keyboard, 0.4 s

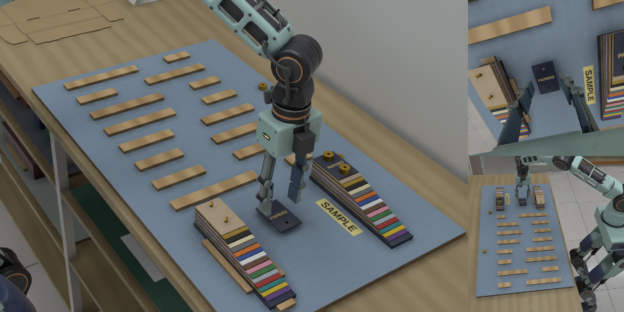R 129 827 989, 0 100 0, 81 0 58, 55. Base. Camera 894, 3 60 80, 100 -5 0

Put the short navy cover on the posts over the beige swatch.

> f22
